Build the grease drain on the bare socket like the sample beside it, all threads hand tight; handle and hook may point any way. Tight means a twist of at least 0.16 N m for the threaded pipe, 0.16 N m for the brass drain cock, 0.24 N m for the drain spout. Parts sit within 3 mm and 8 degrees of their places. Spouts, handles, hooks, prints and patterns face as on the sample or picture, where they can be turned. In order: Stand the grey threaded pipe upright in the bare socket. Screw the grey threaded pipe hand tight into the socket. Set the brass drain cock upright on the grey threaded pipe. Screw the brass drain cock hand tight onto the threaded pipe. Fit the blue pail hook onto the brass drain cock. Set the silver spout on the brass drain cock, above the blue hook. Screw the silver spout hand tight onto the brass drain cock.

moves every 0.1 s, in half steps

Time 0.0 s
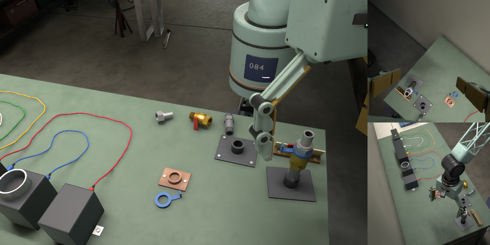C545 R550593324501598479404496474176e564441435

hold
B497500500
B488500500
B476500500
B464499500
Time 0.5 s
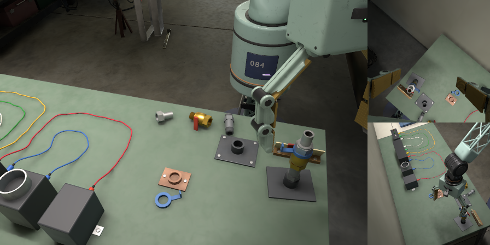C545 R552593330502598480404496474176e565441440

B454499500
B446500499
B441500499
B438499500
B437499500
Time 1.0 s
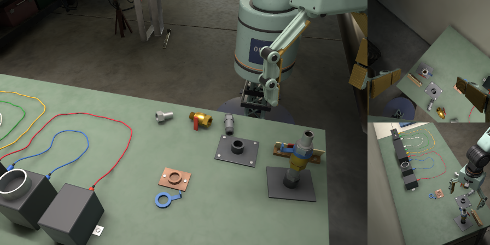C545 R561593358501598480404496474176e573441467

B439499500
B443499500
B450500500
B458500500
B469499500
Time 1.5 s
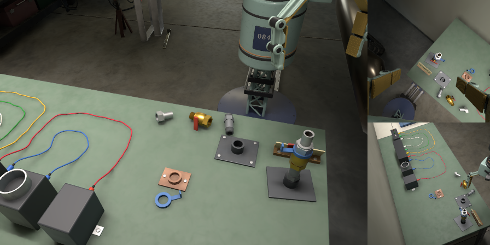C545 R569593384501598479404496474176e582441494

B481499499
B492500499
hold
hold
hold
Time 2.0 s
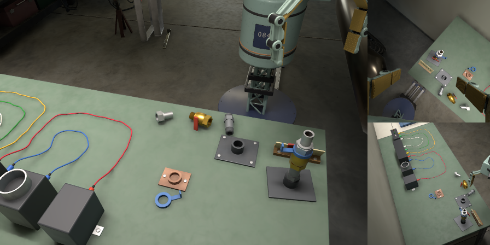C545 R569593387501598479403496474176e583441499

hold
hold
R497504501500496500460
R493508503501490498460
R489514502501482496460
R486518503500472493460
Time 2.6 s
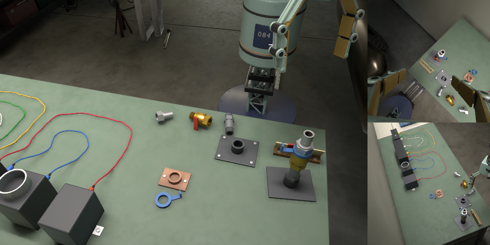C545 R568595387505598480406498465145e581442498

R483518503501466491460
R483518503503464492460
R483518503503462492460
R483518503501462491460
R482520505501464491460
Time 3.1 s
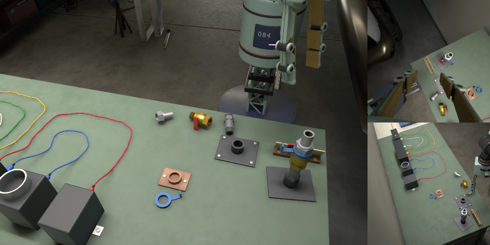C545 R563600389518597486424505435073e573446492

R482522502501464491464
R482524502502464494500
R478526504502464494500
R479526506501462491500
R477526506501462491500
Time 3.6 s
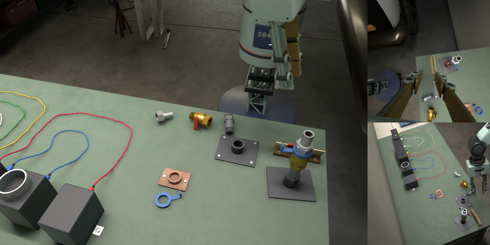C545 R558606390528596495451510414044e565453484

R475528505503464492500
R477530506503464492500
R475532505503464492500
R475530505502462494500
R475532505502462494500
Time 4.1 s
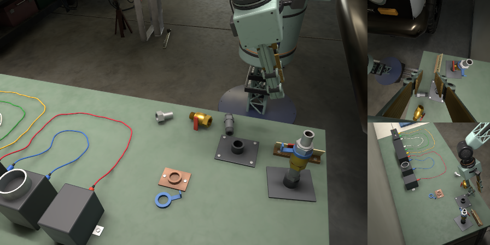C545 R552614391534594507484514402044e557463474

R474532507500464493500
R472534506501464491500
R473534508503462492500
R474536507502462494500
R476534508502464494500
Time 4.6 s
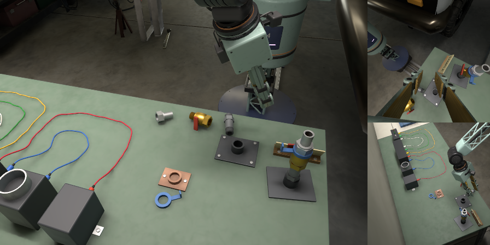C545 R544623393537591521519515403044e550475464

R476532508502464494500
R475534505502464494500
R477534506502462494500
R477534506502462494500
R478534507502462494500
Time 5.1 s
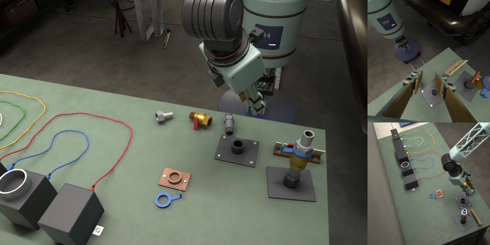C545 R538631394533588534551513415044e546487456

R477532506503462495500
R479530506503462495500
R481530507502464494500
R483530508502464494500
R483528508502462494500
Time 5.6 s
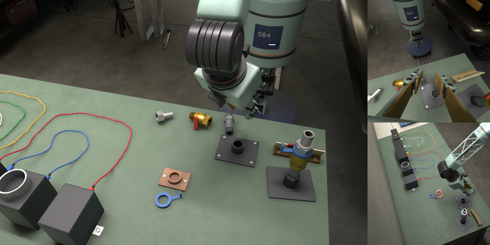C545 R533639396526585546577510438044e545497448

R485528504502462494500
R487526506502462494500
R488526507502462494500
R489522505502462494500
R489522505502462494500
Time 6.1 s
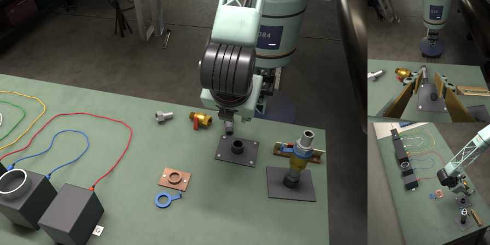C545 R529646398515583554595504468044e548505442

R491524506501462496500
R492526509501464496500
R494528508501468496500
R496526507501480498500
R497518508500490500500
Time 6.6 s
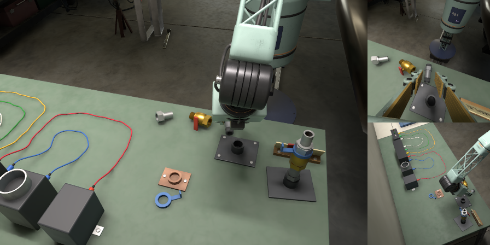C545 R528653400504582557600500493044e552508439

hold
R499502502
hold
hold
R499514504
R499528509
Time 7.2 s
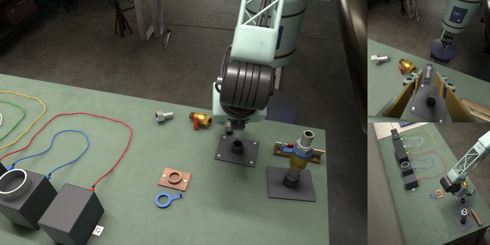C545 R527654400503582557600500494044e552509439

R498542513
R500546514500502500500
R501534513
R500520507500500500460
R501506503500500500460
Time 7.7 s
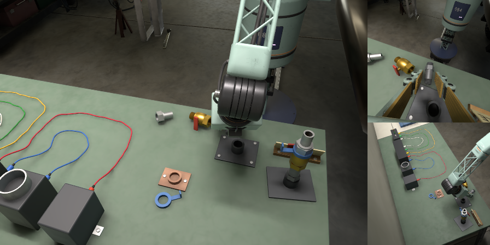C545 R527663404504582557600500493044e550513437

R500504500500500500460
R500502500500500500460
R500500500500500500471
hold
hold
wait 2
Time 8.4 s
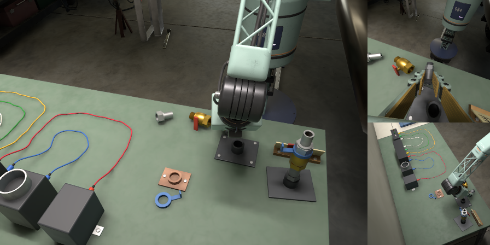C545 R527664404504582557600500493026e550513437

R500494500496498502500
R502488501491496503500
R503480499481494507500
R504474498473492508500
R505468496467490509500
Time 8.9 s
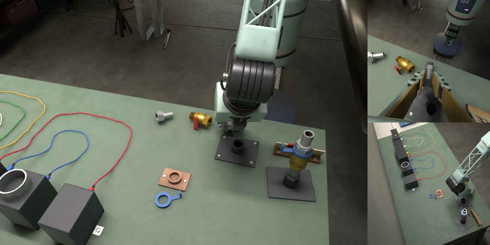C545 R528661403498588547600504497026e554501442

R505468496466490508500
R507470493464490507500
R506470492465490506500
R507470490465490506500
R505472489464490503500
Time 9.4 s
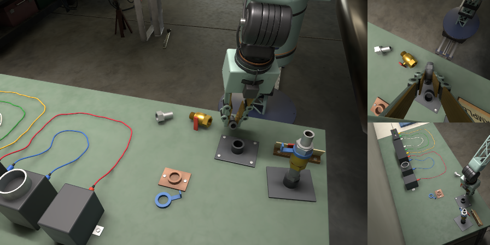C545 R529654402488598514599512505026e560477459

R504472486464492503500
R503472485466492501500
R504474483464492500500
R502476482464492500500
R503476481463494497500
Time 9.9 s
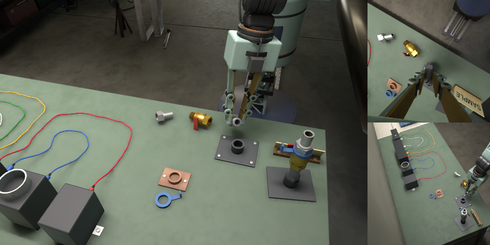C545 R530647397486597479598516508026e561464472

R503478481463494497500
R501482481463496497500
R502486482463496494500
R505490482462496492500
R504492483463496490500
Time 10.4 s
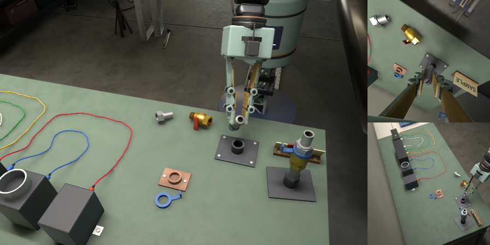C545 R531643392490584447599515506026e555461477

R502496482465496488500
R498500484464498488500
R498506489464500486500
R497510491462500484500
R496518492468500483500
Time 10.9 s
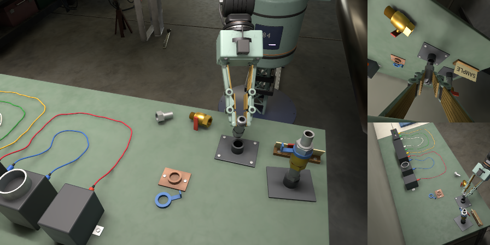C545 R532642389499563422600506503026e541472471

R494524494476500486500
R496520495486500493500
R498514496
hold
R500504500
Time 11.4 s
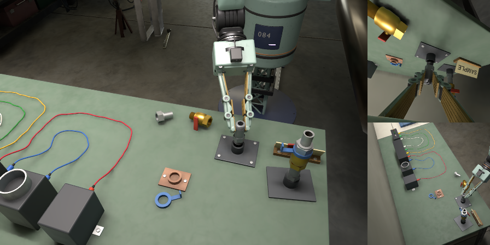C545 R531646388502553415600500503026e532483465

hold
hold
hold
R500502500
R500508500
R500510500498500499500
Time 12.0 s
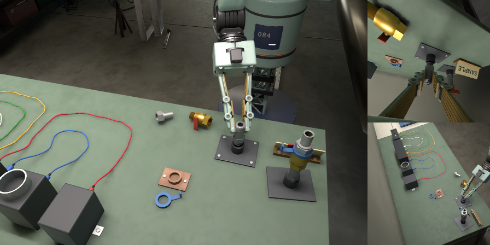C545 R531647388502554416600500503026e532484464

R499510502
R499510502
R500510500
hold
hold
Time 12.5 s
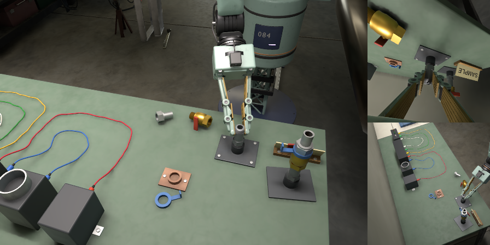C545 R531650388502553415600500503026e531487463

R500504500503500499522
hold
hold
hold
hold
